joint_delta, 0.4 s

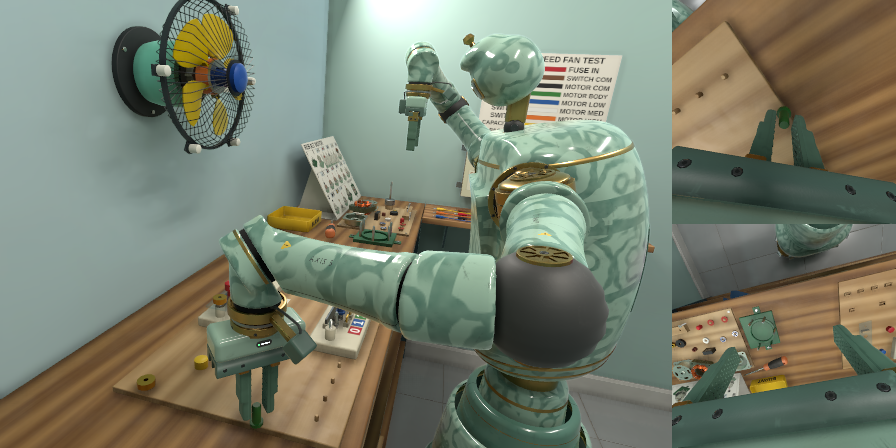R joints 148 60 -86 125 -101 141 -162, 333 -250 322, 0 0 -100, 0 100 0, 110. L joints 87 85 -79 106 118 -101 7, 441 476 41, 1 0 -100, 71 70 0, 20. Torso joints 211. Base. Camera 250 873 426, 23 -93 -30, -96 -26 6

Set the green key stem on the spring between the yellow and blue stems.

L498501499499497504497480 B500500500
